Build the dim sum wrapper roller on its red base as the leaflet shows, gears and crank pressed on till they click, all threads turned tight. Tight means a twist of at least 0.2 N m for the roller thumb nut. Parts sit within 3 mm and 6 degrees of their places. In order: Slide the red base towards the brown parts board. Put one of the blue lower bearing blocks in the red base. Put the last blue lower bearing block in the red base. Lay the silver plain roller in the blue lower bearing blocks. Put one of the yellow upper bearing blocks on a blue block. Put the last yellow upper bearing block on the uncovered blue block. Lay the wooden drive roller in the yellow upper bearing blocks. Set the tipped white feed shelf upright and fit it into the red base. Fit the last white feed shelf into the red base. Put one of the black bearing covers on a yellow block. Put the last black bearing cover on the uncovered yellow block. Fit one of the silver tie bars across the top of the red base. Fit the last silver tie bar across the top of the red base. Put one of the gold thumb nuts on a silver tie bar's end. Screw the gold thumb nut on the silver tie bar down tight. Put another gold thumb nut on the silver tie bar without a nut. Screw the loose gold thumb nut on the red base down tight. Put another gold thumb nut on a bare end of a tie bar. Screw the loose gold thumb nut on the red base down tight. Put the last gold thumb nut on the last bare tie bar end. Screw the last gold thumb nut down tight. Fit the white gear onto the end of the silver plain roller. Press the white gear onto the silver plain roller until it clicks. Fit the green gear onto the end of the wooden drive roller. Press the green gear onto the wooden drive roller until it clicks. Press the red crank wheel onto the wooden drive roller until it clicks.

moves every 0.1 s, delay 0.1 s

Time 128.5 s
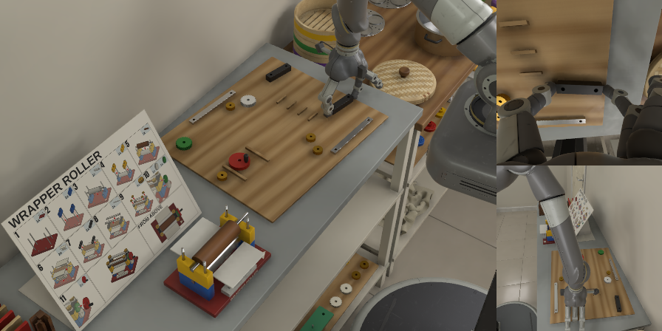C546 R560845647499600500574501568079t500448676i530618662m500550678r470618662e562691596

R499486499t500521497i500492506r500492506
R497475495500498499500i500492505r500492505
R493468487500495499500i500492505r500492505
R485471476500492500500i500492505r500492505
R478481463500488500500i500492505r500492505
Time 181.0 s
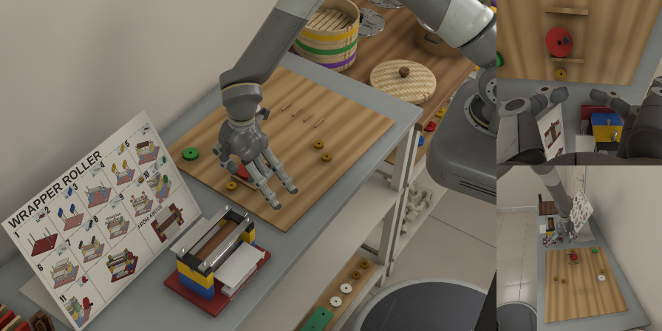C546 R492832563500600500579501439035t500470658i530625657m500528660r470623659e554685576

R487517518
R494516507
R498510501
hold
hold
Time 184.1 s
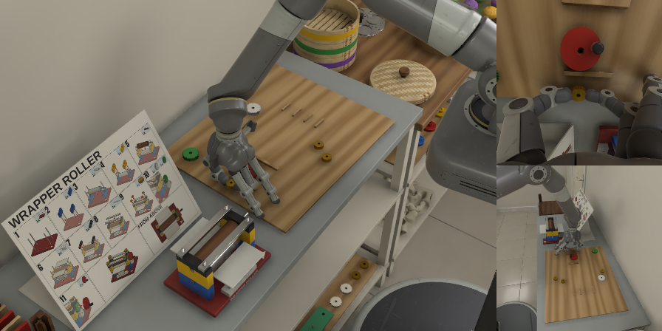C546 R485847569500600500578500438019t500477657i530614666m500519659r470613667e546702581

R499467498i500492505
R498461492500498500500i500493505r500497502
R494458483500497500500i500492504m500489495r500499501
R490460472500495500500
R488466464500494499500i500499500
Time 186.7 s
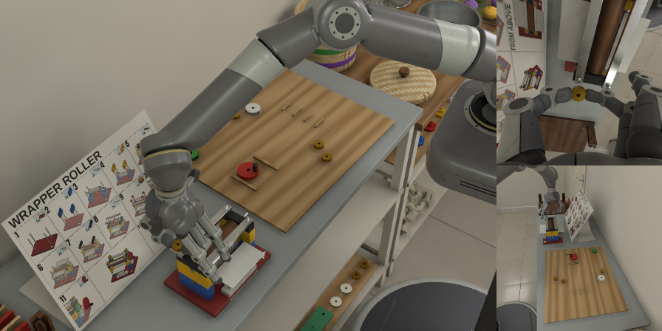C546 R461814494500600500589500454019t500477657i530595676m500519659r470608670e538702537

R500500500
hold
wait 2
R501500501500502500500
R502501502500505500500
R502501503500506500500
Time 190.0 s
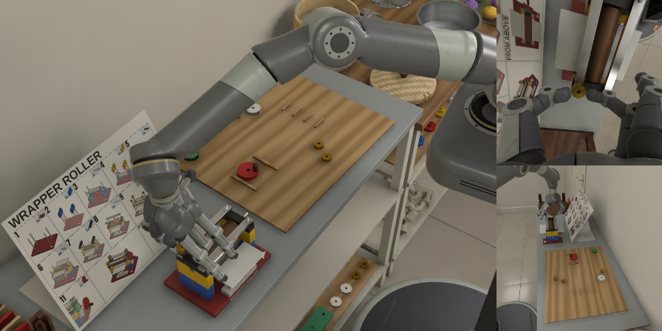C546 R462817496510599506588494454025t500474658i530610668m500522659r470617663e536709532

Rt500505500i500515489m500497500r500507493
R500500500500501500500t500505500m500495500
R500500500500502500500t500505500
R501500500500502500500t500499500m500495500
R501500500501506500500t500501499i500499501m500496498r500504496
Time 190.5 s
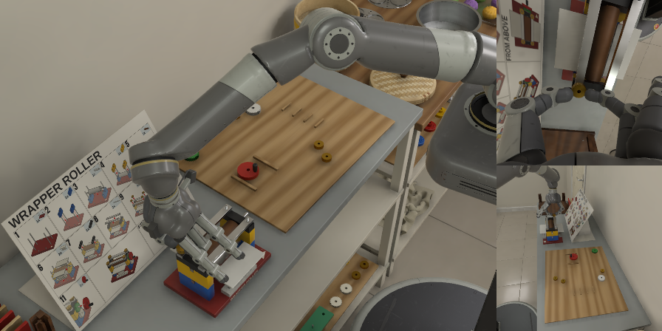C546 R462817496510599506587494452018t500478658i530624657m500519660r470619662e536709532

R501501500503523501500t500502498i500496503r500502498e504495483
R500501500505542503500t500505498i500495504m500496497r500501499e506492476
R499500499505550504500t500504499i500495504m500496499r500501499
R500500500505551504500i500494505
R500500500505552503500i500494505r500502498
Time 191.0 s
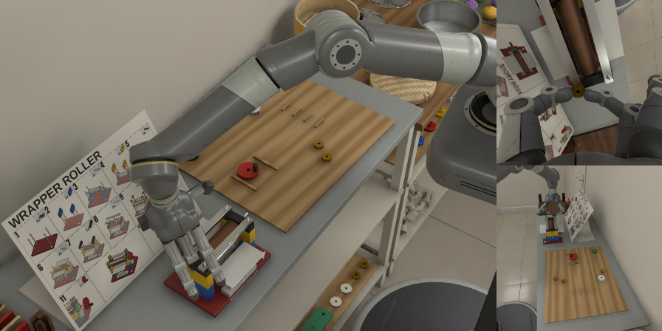C546 R462817496510599506542502409018t500477658i530619661m500518659r470616664e538707525

R500501499505552503500
R500501499505551504500
R501501499505551504500
R501501499505551503500
R501501499505551503500
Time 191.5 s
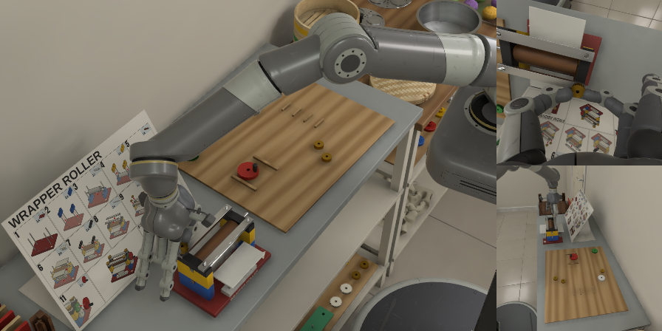C546 R461817496510599506447511416017t500477658i530614666m500517659r470614666e539706520

R501501499505551503500
R501501498505551503500t500505497i500499500m500496499r500503497
R501502498505552503500
R501502498505552503500t500506497i500497502m500495498r500502498
R501501498506552503500t500507497i500494504m500494498r500502498
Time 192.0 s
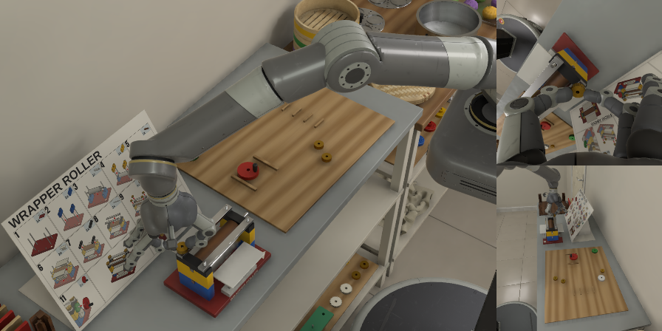C546 R461817497510599506401510509017t500477658i530613666m500517659r470611668e541706513

R501501497506552504500i500493505m500493497r500502498
R500502497506553504500
R500502498505554504500t500507496i500495503m500491495r500503498e504505484
R499502498505554504500
R499502498506554504500t500508496i500496502m500488494r500503498
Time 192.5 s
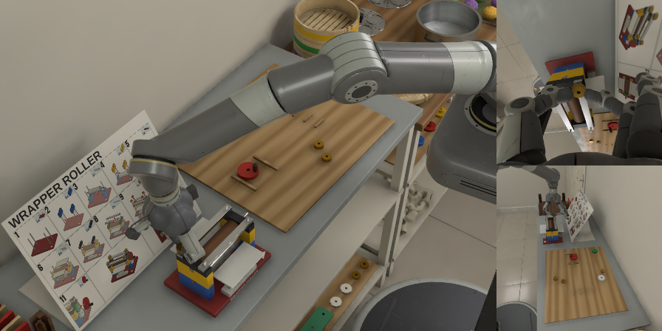C546 R462817497510599506447500585017t500478657i530605671m500518660r470608670e543707507

R499502498506553503500i500496502m500487494r500501499
R500502499506553503500t500508497i500495503m500486494r500499500
R500502499506554504500i500495503m500486493r500499500
R500502499506554504500
R500502499506554503500
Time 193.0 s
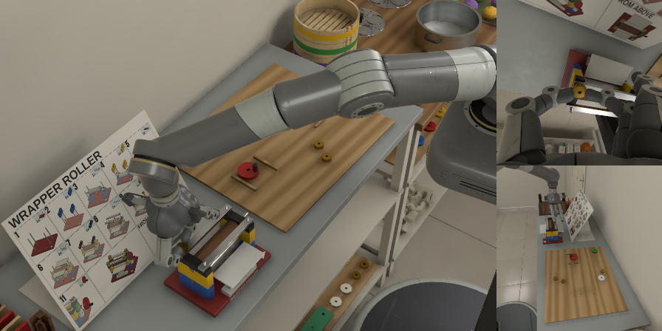C546 R462817496509599506546490588017t500480657i530599675m500520661r470604673e546709500

R501502499505554503500
R501502499505554503500
R501502499506554503500m500484492
R501502499505545503500
R501502498503524501500
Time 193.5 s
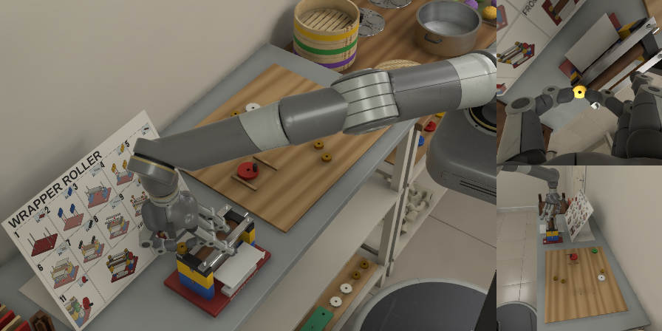C546 R462817497510599506599490506016t500480657i530598676m500519661r470602674e548714493

hold
hold
R501502499500497500500t500506497m500487493r500506497
R501502499499492499500t500503499m500494498r500502499
R501502499497475498500t500499500m500501500r500499500
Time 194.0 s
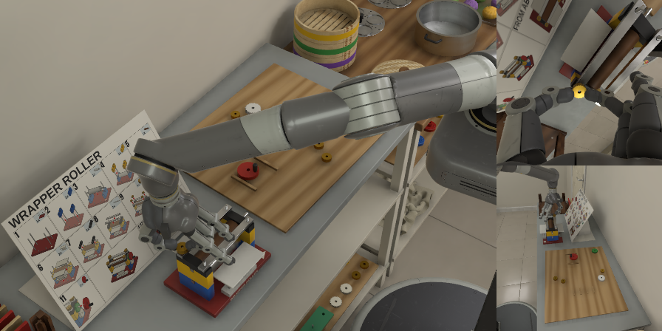C546 R462817497510599507599491495016t500479658i530598676m500519661r470604673e548715492

R501502499496457497500t500498500m500502500r500497502
R500502500495448496500t500496500m500504500
R500502501495447496500t500496500m500504500r500497502
R499501502494448497500i500505497m500503500r500504498
R500500501494449497500m500502500
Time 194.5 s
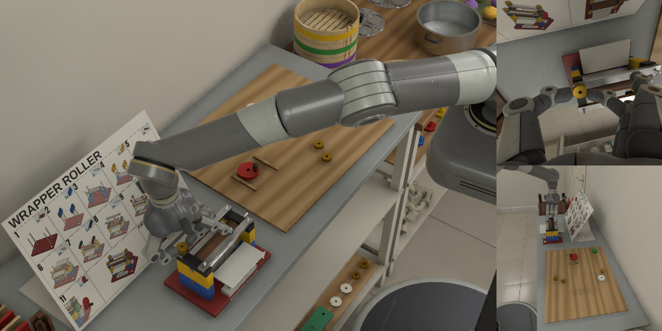C546 R462817496510599507570488571024t500476657i530598676m500523661r470602674e547712497

R500499501495449496500
R500499500495448496500i500509495r500509494
R499500500495448497500i500515490m500499500r500507495
R499500500495449497500i500516489r500513491
R500500499494449496500i500514490r500508494
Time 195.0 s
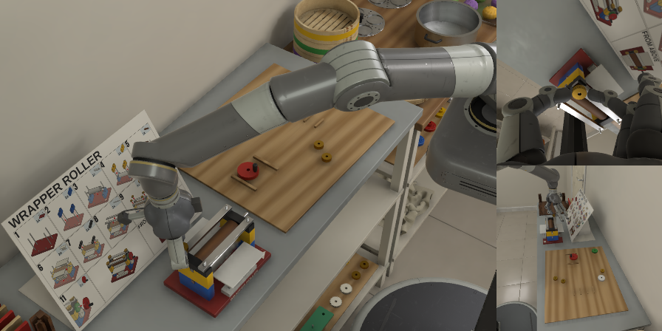C546 R462817496510599507478495597026t500475657i530611668m500524661r470609670e544708504

R500500500494449496500i500510492r500515488e497498510
R500500501495448497500
R500500500495448497500i500503497
R500499499495449496500i500502498
R500499500495449496500r500502498
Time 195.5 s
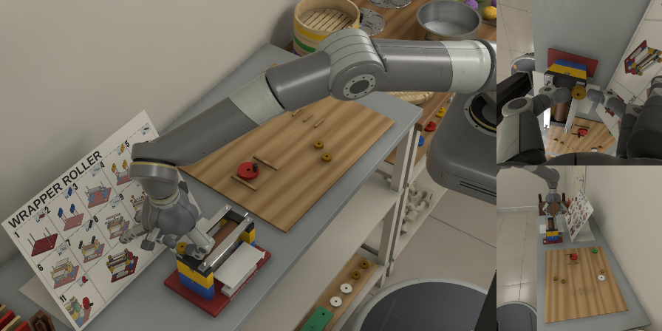C546 R461818496510599507407507535025t500475657i530623658m500523661r470623659e542707510

R500500500495449496500
R501500499494449496500
R501500500494449497500r500503497
R500500501495448497500
R500499500495448497500t500500501
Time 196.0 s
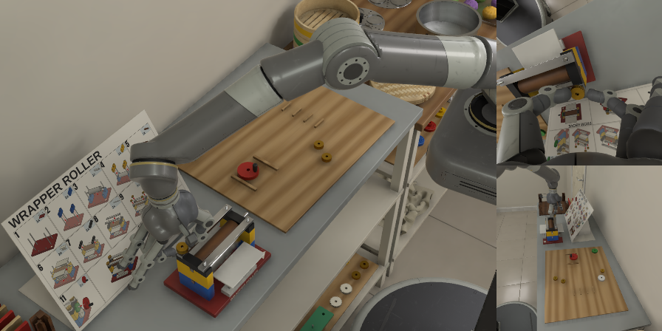C546 R462818496510599506420512441025t500475657i530624657m500523661r470622659e540706517

R500500500495449496500
R501500500495449496500
R501500500495449497500
R501500500495449497500
R500500500495449496500
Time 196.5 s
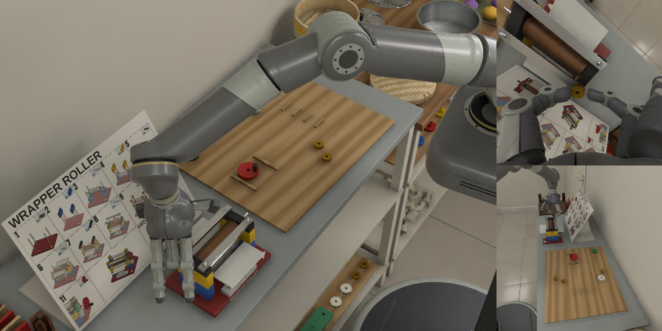C546 R462817496510599507506506400025t500474658i530624657m500523661r470622659e539706522

R500500500495449496500
R500500500495449497500
R501500500495449497500
R501500501495453497500
R501500500497470497500
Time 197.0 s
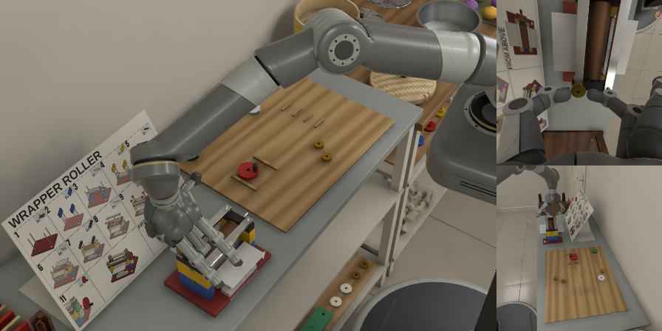C546 R462817496509599507586495449025t500475658i530624657m500523661r470622659e537707528

R500500500499489499500
hold
hold
R501500501500502500500t500504500m500496500r500502498
R501500501500502500500t500505500m500494500
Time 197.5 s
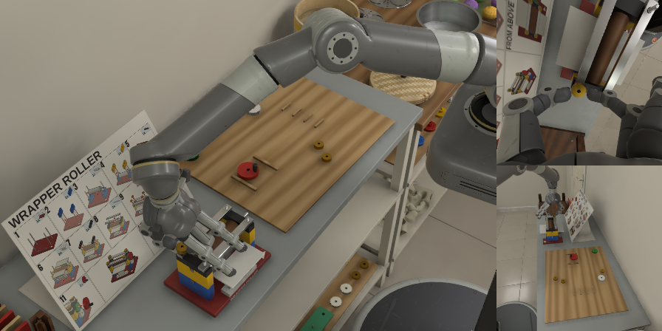C546 R462817496510599507594493466025t500475658i530624657m500523661r470622659e537708529

R500500500500502500500
R500500500501506500500t500499499m500494499r500503497
R500500500502523501500t500502498i500499501m500495497r500502498
R500500500504540503500t500505496i500494505m500490494r500499501
R500500500505548504500t500506497i500493506m500492495r500496503
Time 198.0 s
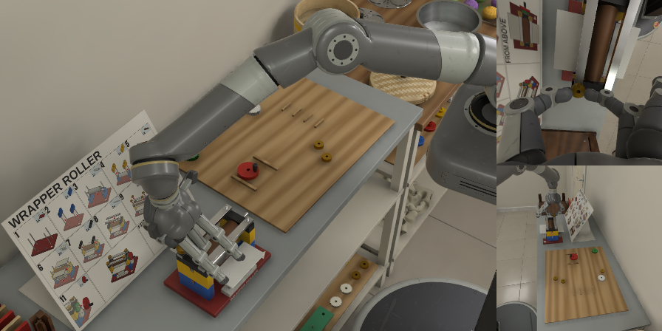C546 R462817496510599506582495443018t500477658i530624657m500518660r470621661e537708528

R500500500505550503500t500504499i500492506m500496498r500496503
R500500500505551503500i500492506r500498502
R500501500505552503500m500497499r500497502
R500501500505552504500
R501501500505552504500r500499501
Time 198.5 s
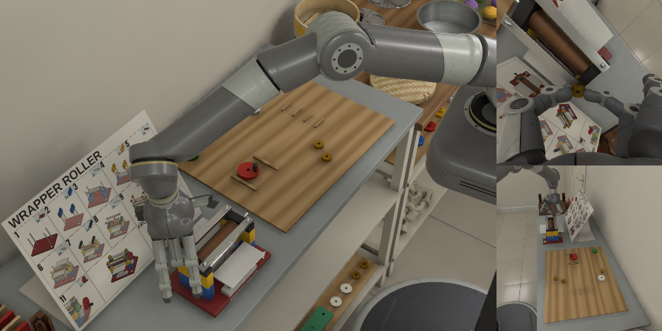C546 R462817496510599506499507400017t500477658i530613666m500517659r470616664e538707523

R501501499505552503500t500504498r500498501
R501501499505552503500
R501501499505552503500t500505497i500499501m500496499r500499500
R501501499505552503500i500497502m500495499r500497502
R501501498506552503500t500506497i500496503m500494499r500496503
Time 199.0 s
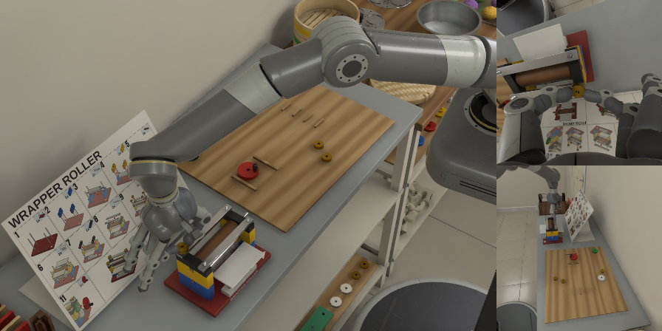C546 R461817497510599506416512448017t500477658i530612667m500517659r470613666e540706518

R501501498506552503500i500495503m500494498r500494504
R501501498505552504500t500507497i500495503m500493498r500494504
R501501498505552504500
R501501498505552503500t500508496i500495503m500491496r500495503
R500502497505552503500i500495503r500495502
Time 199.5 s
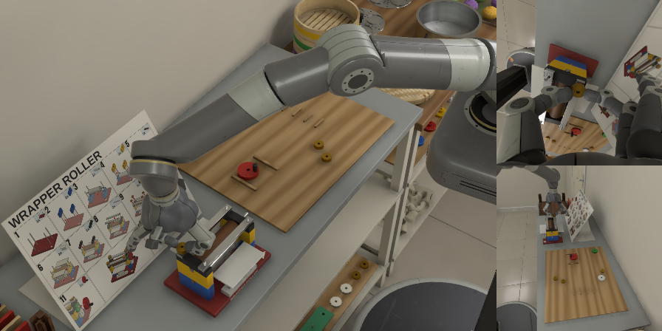C546 R462817497510599507410506544017t500478658i530606670m500518660r470606671e542706512

R500502497505552504500i500494503m500489495r500495502e504504483
R499502498506552504500t500508496i500494503m500488494r500495503
R499502498506552503500i500495503m500487494r500495503
R499502498506552503500i500495502m500487493r500495503
R499502498506552504500
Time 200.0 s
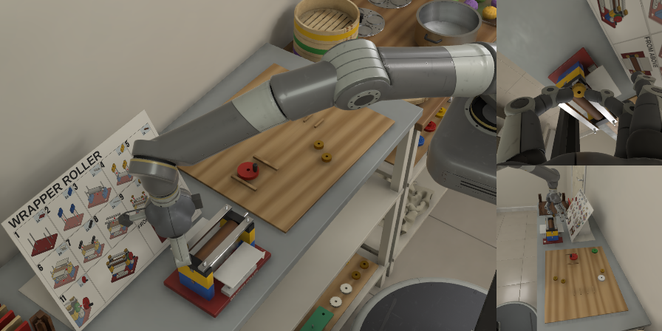C546 R462817497510599506489495599017t500479657i530599675m500519661r470599675e544708504

R499502499506552504500
R500502499505552503500i500499501m500486492r500498501
R500502499505552503500
R500502499506552503500
R500502499506552503500
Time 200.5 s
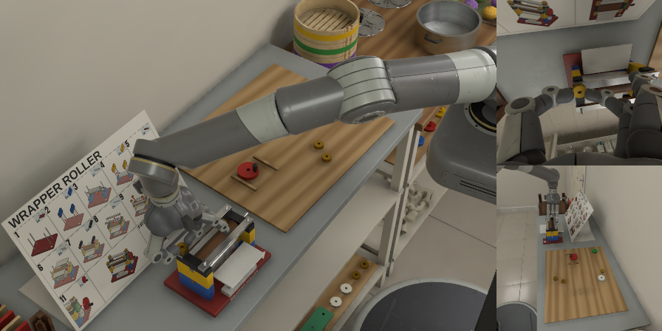C546 R462817496510599506577488562017t500479657i530595676m500519661r470596676e546711498

R501502499506552503500
R501502499505550503500
R501501499504534502500
R501501499502513501500
R500502499500502500500
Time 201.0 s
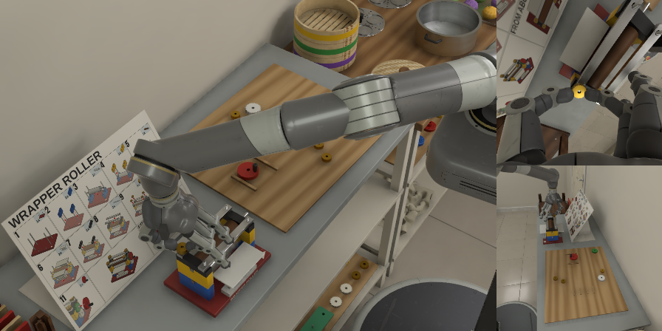C546 R462817496510599507599491486017t500479657i530595676m500519660r470595676e548716492

hold
Rt500506498m500487494r500499500
R501501499500498500500t500502499m500495498
R501501499500495500500t500499500m500501500r500501500
R500502499498479498500t500498500m500502500r500501500
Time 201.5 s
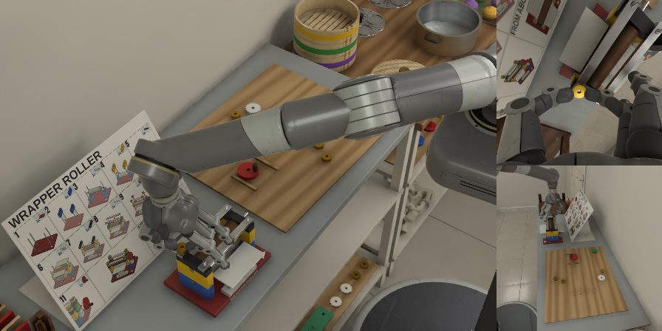C546 R462817496509599507599491489017t500479657i530595676m500519660r470595676e549715492

R500502500496459497500t500497500m500504500
R500501501495449496500t500496500m500504500
R500500502495447496500t500498500
R500500501494448496500i500502499m500502500r500502499
R500499500494448497500i500515491m500501500r500515492
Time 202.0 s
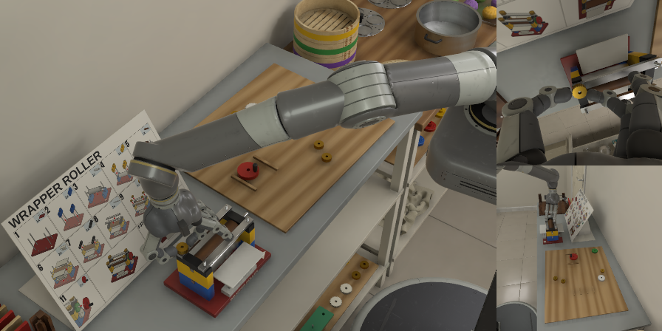C546 R462818496510599507576488564024t500475657i530595676m500523660r470596676e547712496

R500499500494448497500i500519489r500517490
R500499500495448496500i500519488r500516490
R499500501495448496500t500500501i500517488r500512491
R499500500494448497500i500512491r500513490
R500500500494448497500i500508493
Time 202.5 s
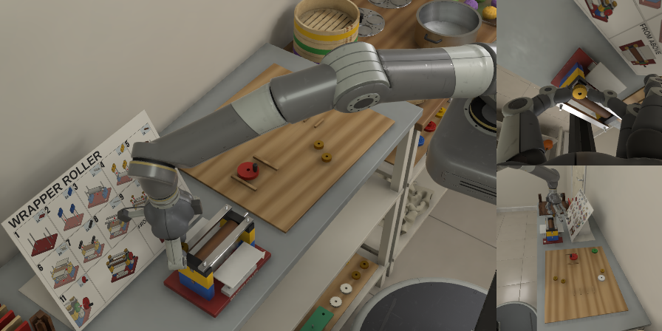C546 R462818496510599507477496597025t500475658i530620661m500523660r470618663e544708505

R500499500495448496500i500504497r500507494e497499509
R500500500495449496500
R500501499495448496500i500501499
R500500500494448497500r500503497
R500499500494448497500i500501499
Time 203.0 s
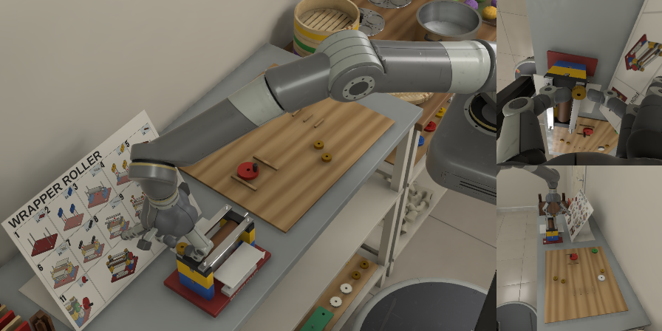C546 R462818496510599507409506542025t500475658i530623658m500523660r470622660e542707509

R500499500495448496500i500504496
R500500499495448496500
R500500500495449496500i500504497
R501500501495449497500
R501500500494448497500
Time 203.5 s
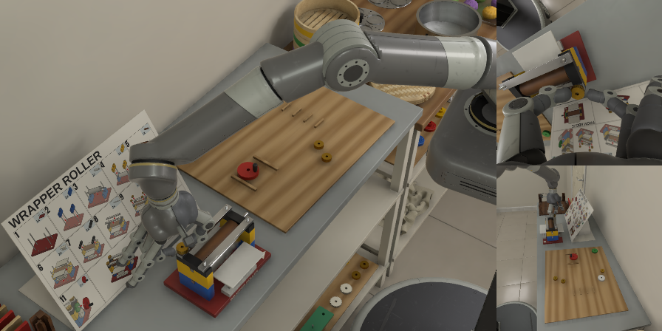C546 R462818496510599507422512438025t500475658i530624658m500523660r470622659e540706517

R501500500495448496500i500501499
R500500500495448496500
R500500500495448496500
R500500500495448497500
R500500500494448497500
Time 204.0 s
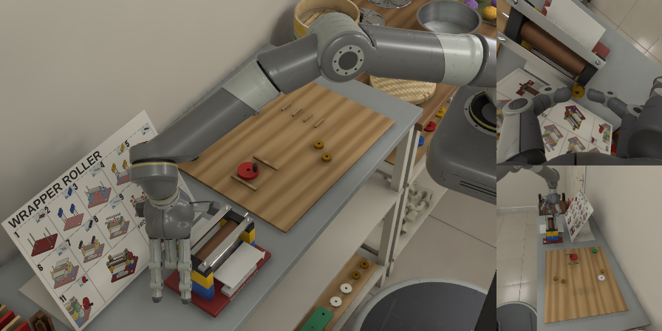C546 R462817496510599507501507400025t500475658i530625656m500523660r470622659e539707522

R501500500494449496500
R501500500495450496500
R500500500495451497500
R501500500495451497500
R501500501497464498500
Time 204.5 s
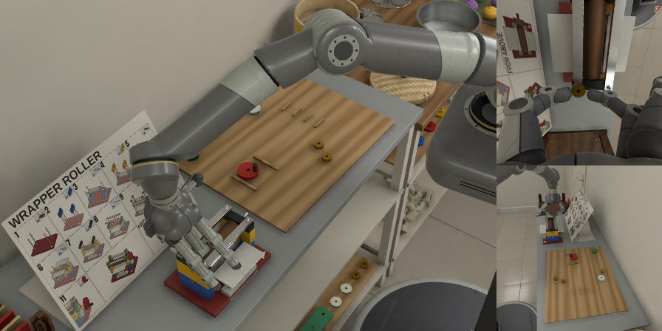C546 R462817496510599507588494453025t500475658i530625656m500523660r470622659e537708528

R500500501498484499500
hold
hold
Rt500501500m500499500r500502498
R501500500501501500500t500505500m500495500
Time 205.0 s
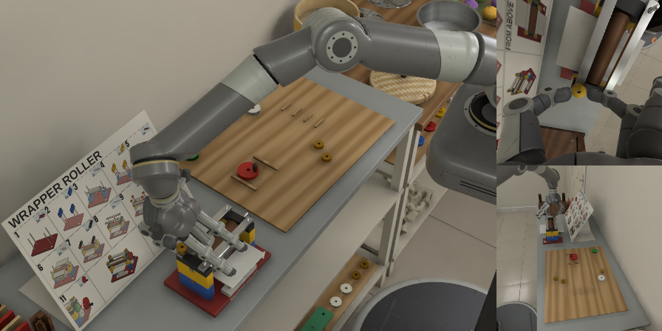C546 R462818496510599506594493466025t500475658i530625656m500523660r470622659e537708529

R500500500501502500500
R500500500500503500500t500501500m500495500r500503497
R501500500500506500500t500498500m500498500
R501500500502522502500t500502498i500498502m500495497r500502498
R500500499504540503500i500494505r500500499
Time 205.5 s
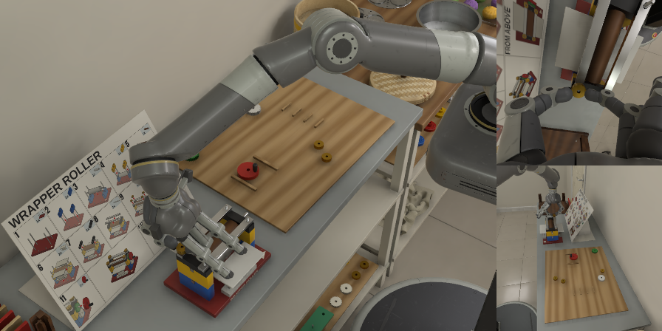C546 R462818496510599506587495450019t500476658i530625657m500519660r470621660e537707528

R500500499505549503500t500504498i500493506r500499501
R500501500505550503500m500497499
R500501500505551503500i500494504r500501499
R501501500505552503500t500504498i500495504m500498500
R501501500506552503500i500496503r500499500
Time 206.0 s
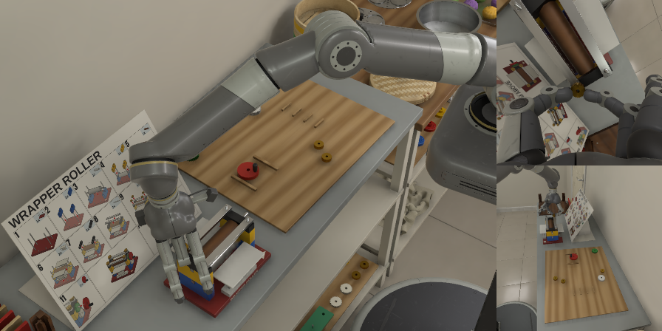C546 R462817496510599506519504402017t500477658i530616664m500517658r470619662e538707524

R501501500506552503500t500505498i500496503m500497500r500497502
R501501499505552504500t500506497i500495503m500496499r500494504
R501501499505552504500i500495503m500495499r500492506
R501501499505552503500t500507497i500495503m500494499r500492505
R501501499505552503500t500507496i500495503r500492505
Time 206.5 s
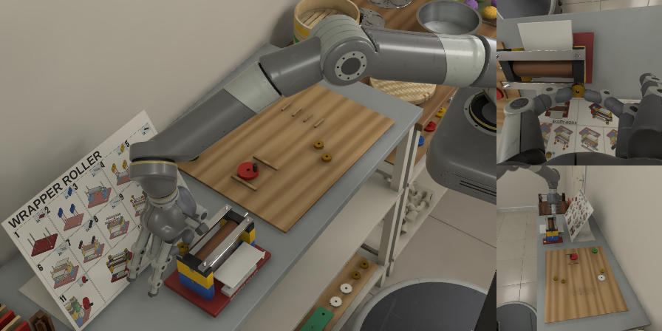C546 R461817496510599506428512432017t500477658i530610668m500517658r470612667e540706519

R501501498506552503500t500508496i500495503m500493498r500494504
R501502498506552503500i500495503m500492497r500494503
R501502498505552504500t500509495i500495503r500495503
R501502497505552504500i500495503m500491497r500495503
R501502497505552503500t500510495i500494503m500490496r500495503
